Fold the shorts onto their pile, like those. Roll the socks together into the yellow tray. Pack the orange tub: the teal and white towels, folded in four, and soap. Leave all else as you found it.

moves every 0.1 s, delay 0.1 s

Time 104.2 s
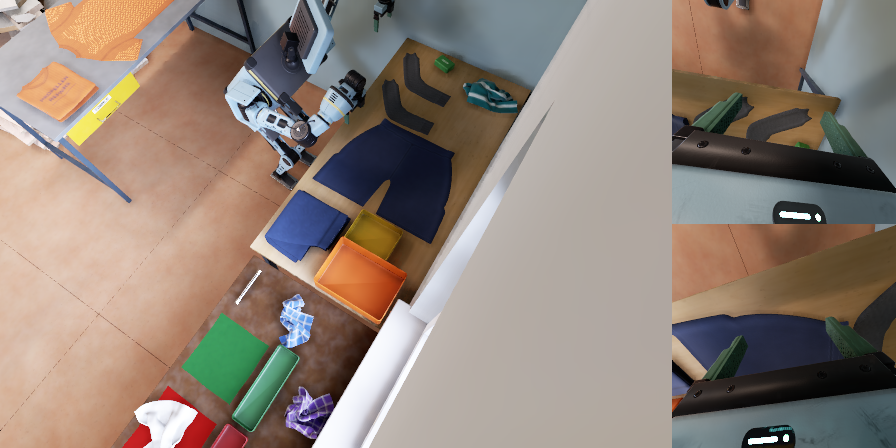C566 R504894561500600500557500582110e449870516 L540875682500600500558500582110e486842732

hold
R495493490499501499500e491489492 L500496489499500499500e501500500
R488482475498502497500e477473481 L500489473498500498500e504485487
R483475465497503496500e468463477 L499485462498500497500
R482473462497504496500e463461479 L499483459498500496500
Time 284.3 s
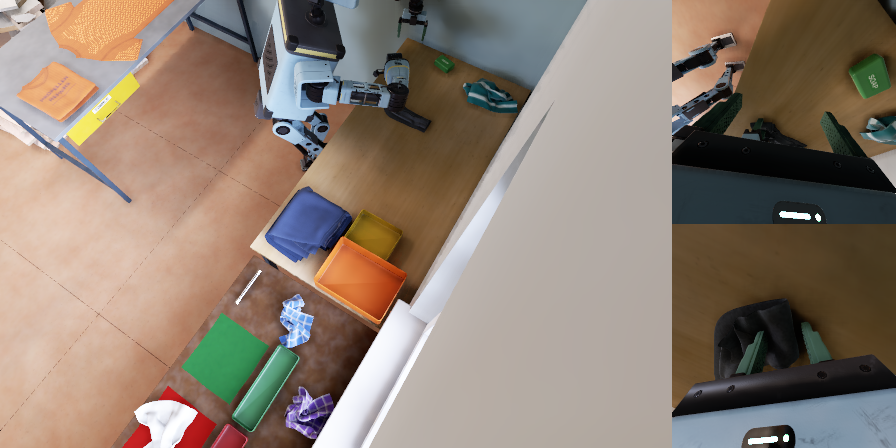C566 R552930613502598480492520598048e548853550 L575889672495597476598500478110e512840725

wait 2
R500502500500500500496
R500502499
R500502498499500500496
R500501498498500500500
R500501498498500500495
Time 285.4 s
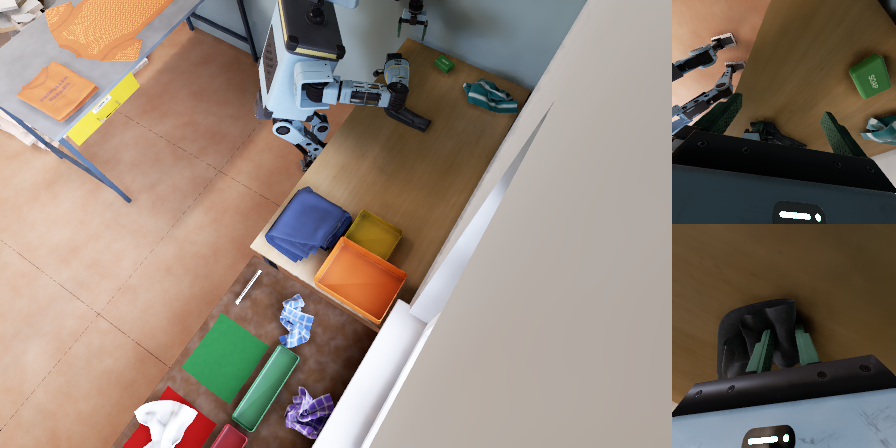C566 R552930612502597476492524597030e548853551 L575889672495597476598500478110e512840725

R501501498498500500500
R500501498498500500496
R500501498
R500501499499500500495
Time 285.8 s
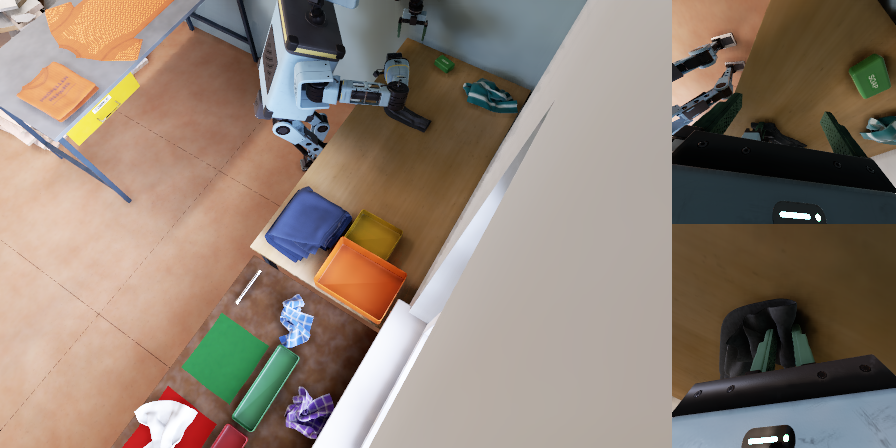C566 R552930611502597474492526596022e548853551 L575889672495597476598500478110e512840725

R500501498
R500501498499500500495
R500501498498500500500
R500501499498500500493
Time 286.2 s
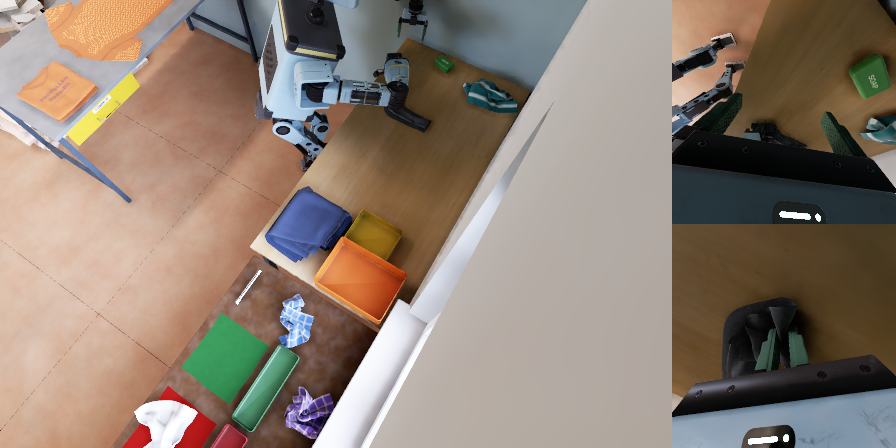C566 R552930610502596472492528596014e548853552 L575889672495597476598500478110e512840725

R500501499499500500493
hold
R500502500
hold
hold
hold
hold
hold
hold
hold
hold
hold
hold
hold
hold
hold
hold
hold
hold
hold
hold
hold
hold
hold
hold
hold
hold
hold
hold
R500502500
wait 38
R500498499507500500500
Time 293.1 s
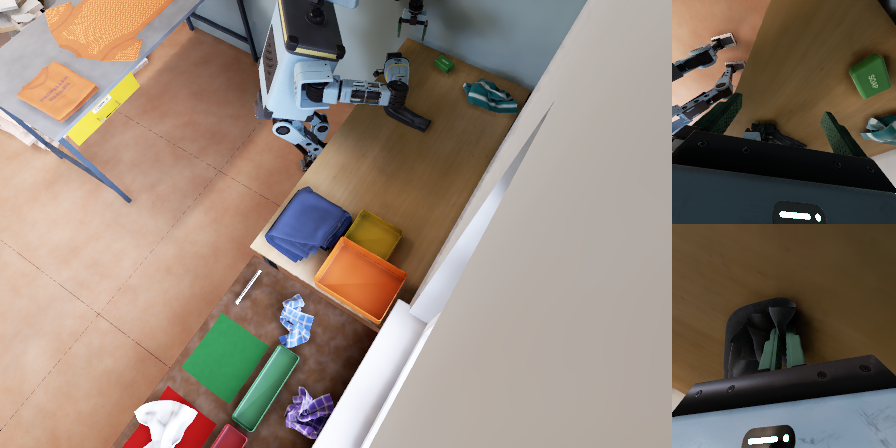C566 R553930610502595470492530595008e548853553 L575889672495597476598500478110e512840725

R500494499513500501500
R500492498516500501500
R500491498516500501500
R501490498516500501500
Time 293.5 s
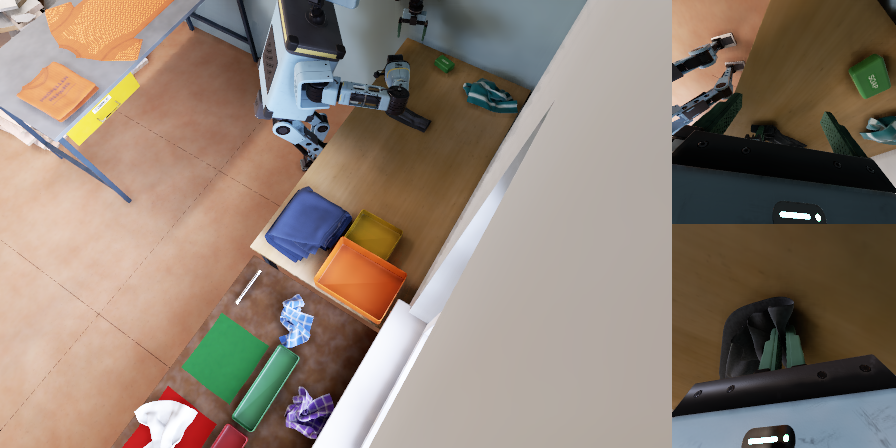C566 R552927609501599485492515599008e547852543 L575889672495597476598500478110e512840725

R501490498516499502500
R501492497515497502500
R502494495514494503500
R503495493514493503500e489501469
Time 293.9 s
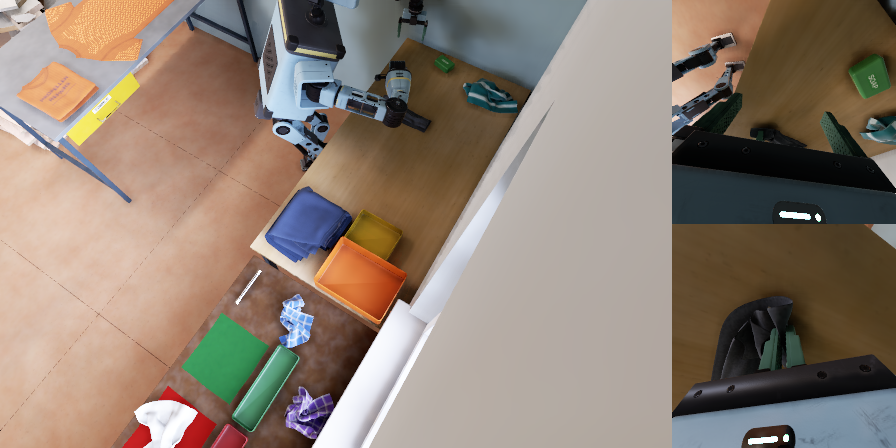C566 R553923608499600509490491599008e544853528 L575889672495597476598500478110e512840725

R503495492515493503500e487501470
R502495492515492503500
R502495493515492503500
R502495493514493503500
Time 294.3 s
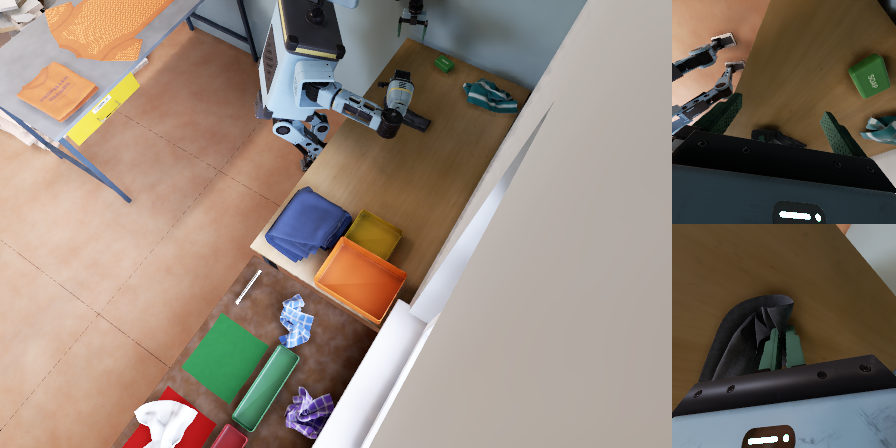C566 R554921605492595530479469593008e538854515 L575889672495597476598500478110e512839725

R502494493513494503500
R501497496508496502500
R501499499
hold
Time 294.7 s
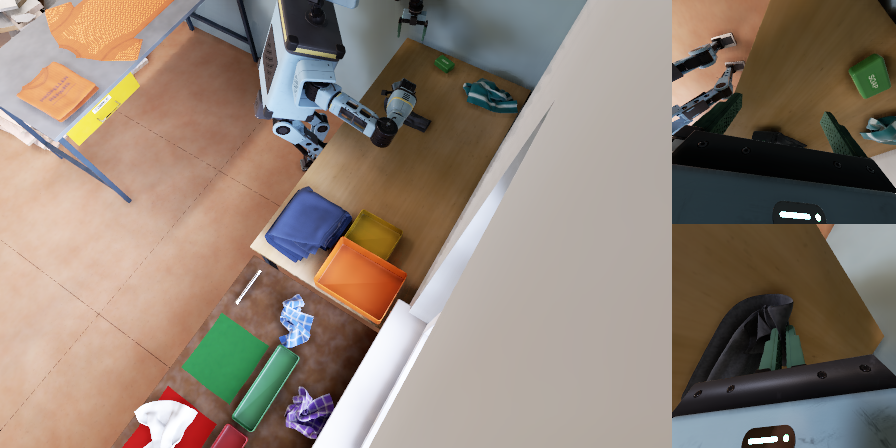C566 R555919602485588546473452584008e533856507 L575889672495597476598500478110e512840725

R500500500
hold
hold
R500500499
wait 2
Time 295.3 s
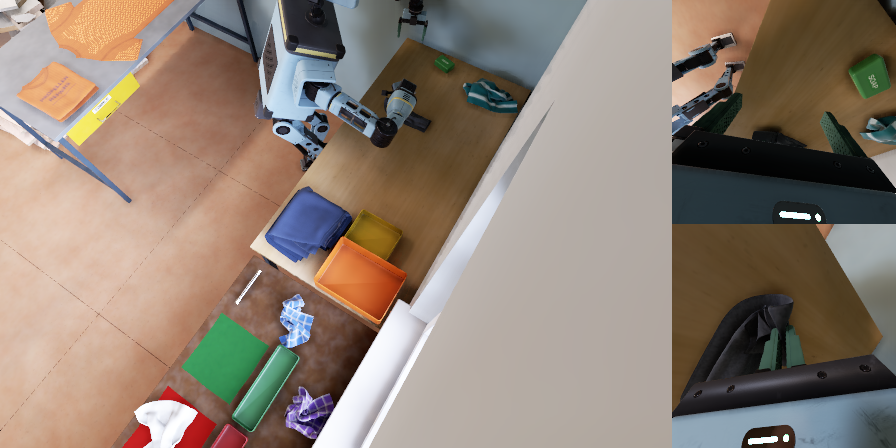C566 R555919602485588546473452584008e533856507 L575889672495597476598500478110e512840725

hold
R503503495505496502500
R506505491510493504500
R507506490512492505500
R507505490511492505500
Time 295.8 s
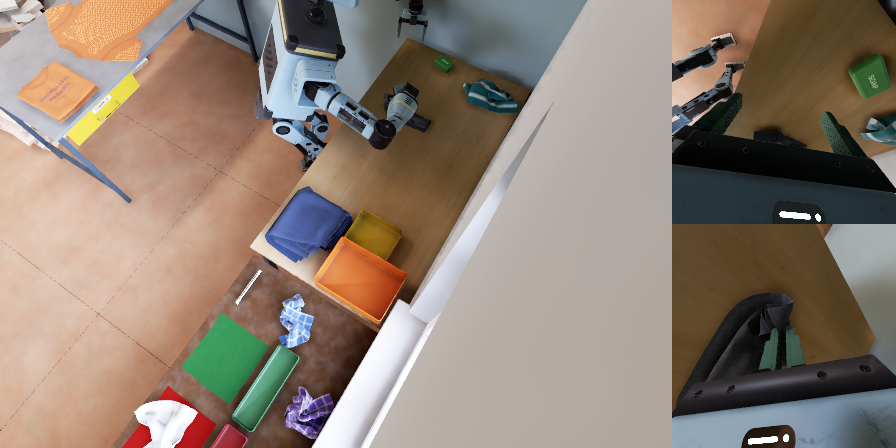C566 R556920600480584551470445578008e531858505 L575889672495597476598500478110e512840725

R507505490511492506500
R507505490511492506500
R507506489511492505500
R507505490511492504500
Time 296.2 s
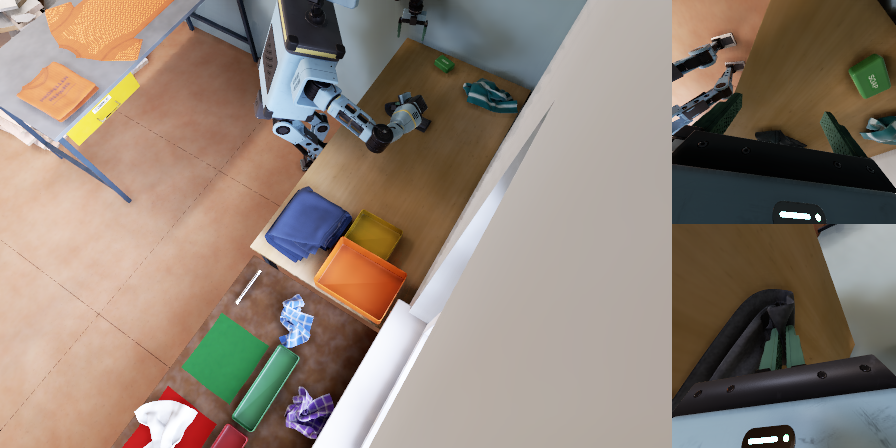C566 R559922596466572561467430564007e529864504 L575889672495597476598500478110e512840725

R504503494507495503500
hold
hold
hold
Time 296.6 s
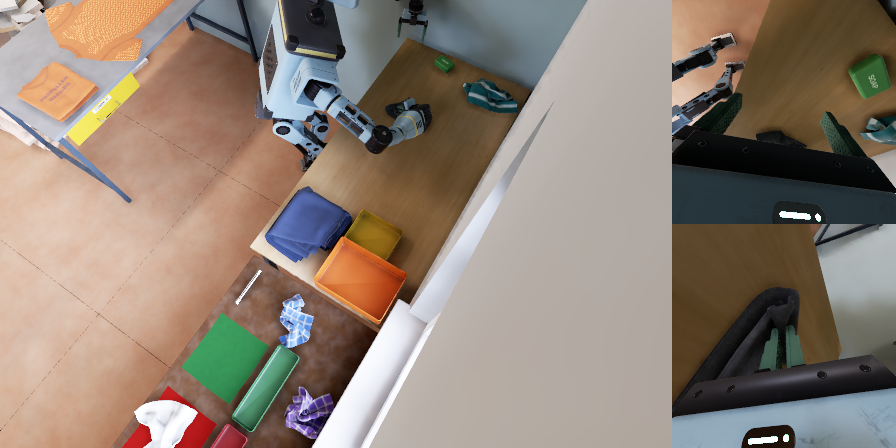C566 R561923593458563566466422553007e529868506 L575889672495597476598500478110e512840725

hold
R501500499500500499505
R501500498499500499511
R501500498
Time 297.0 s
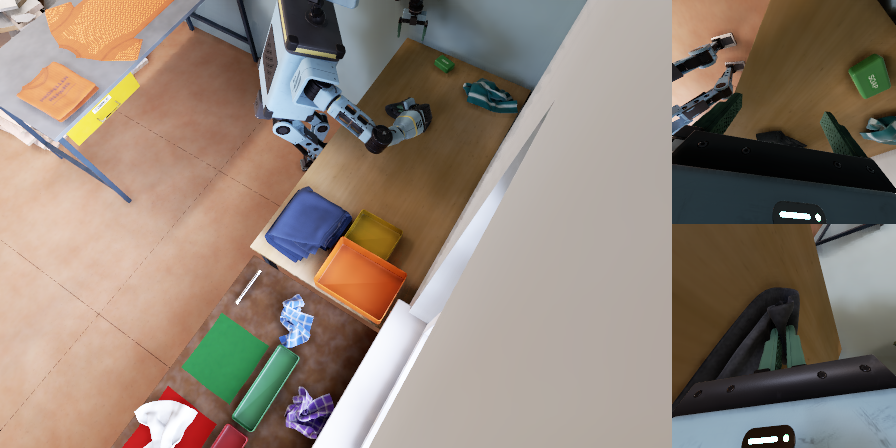C566 R561923593459563565466423553013e529867506 L575889672495597476598500478110e512840725

R501500498
R503500495
R505499492
R506498491
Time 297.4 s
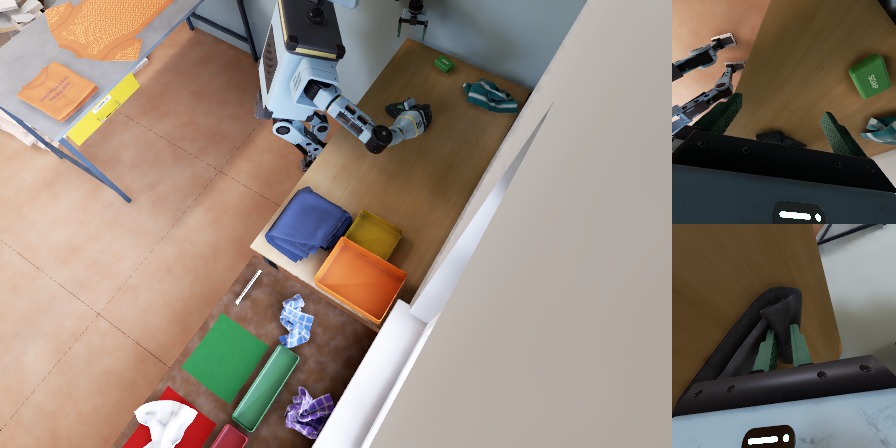C566 R562923591459564565465423554018e529867506 L575889672495597476598500478110e512840725

R506498491e501495498
R505498492
R505499492
R506499491
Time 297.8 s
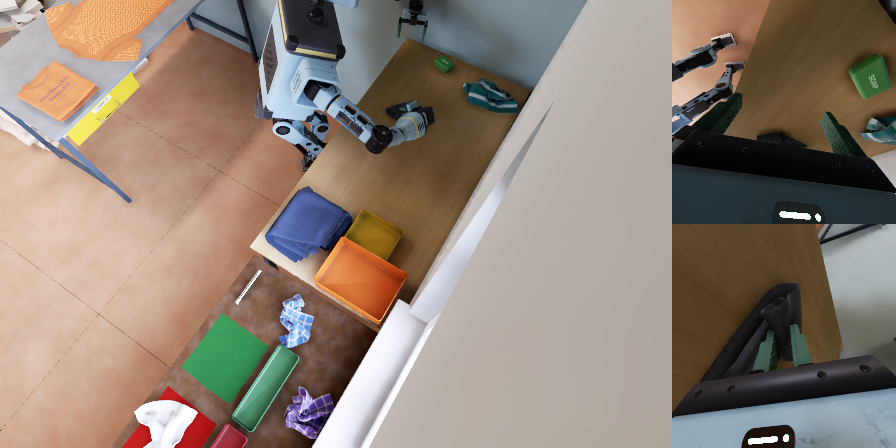C566 R564923587459564565465423554018e529866505 L575889672495597476598500478110e512840725

R506498491499500500505
R504493494496501497500
R502489497492501495510
R500488498490500494500
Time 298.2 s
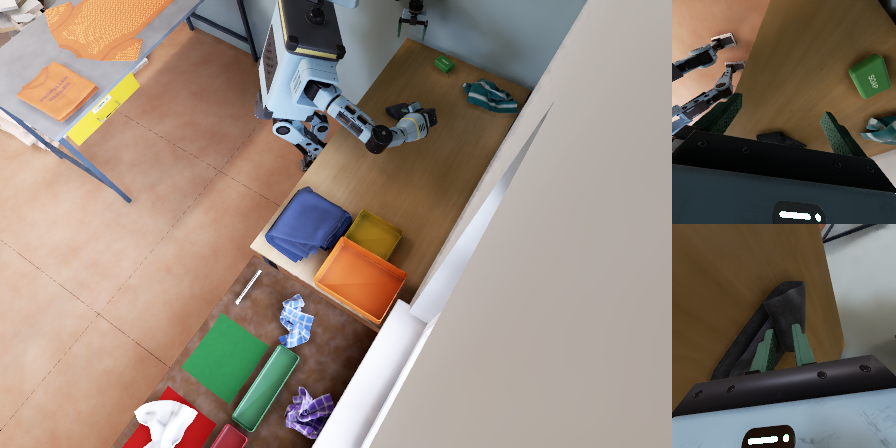C566 R567921584461566563464425556023e528864504 L576889672495597476598500478110e512840725

R501487499489499493505
R502487499489500493500
R501488499490500494504
R497491504489498493500
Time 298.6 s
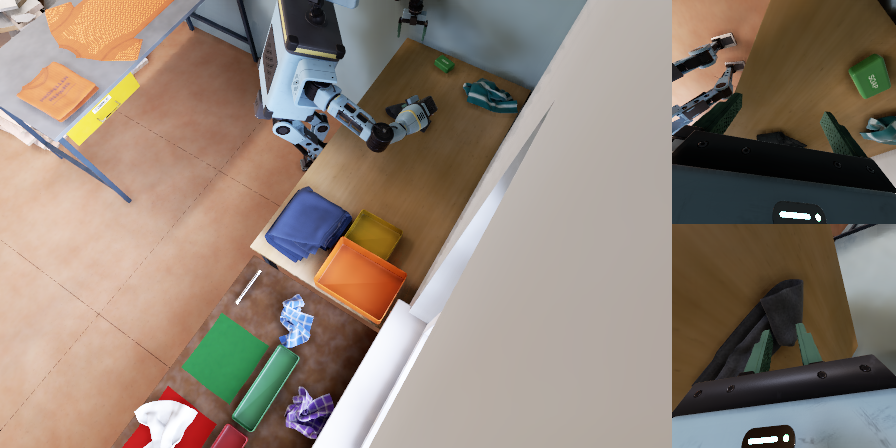C566 R567915583468580551457439567033e529857502 L575889672495597476598500478110e512840725

R493494510488497491504
R492497513488496491500e510486510
R492497512488496491505
R492496512487496491500
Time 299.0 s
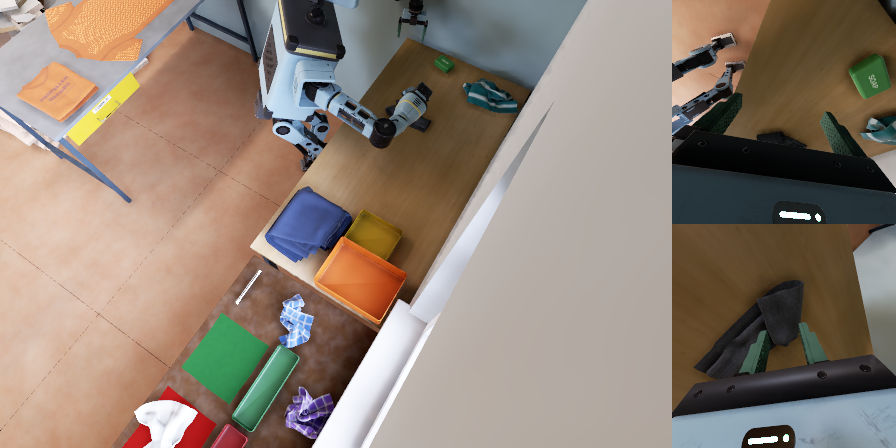C566 R565913586477591535448458575041e532852505 L575889672495597476598500478110e512840725

R492496512487496491504
R493496512488496491500
R493496512488496491505
R492495512488496491500
